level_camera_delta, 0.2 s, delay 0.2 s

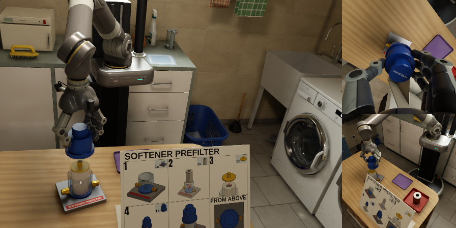R -220 579 812, 0 100 1, 63 -1 78, 70, tips 0 -45 175, 30 38 177, 0 48 178, -30 38 178. Camera 814, 6 49 87, 99 -13 0

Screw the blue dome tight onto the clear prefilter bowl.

R504512478499494501486t500523495i500490498m500477496r500491498
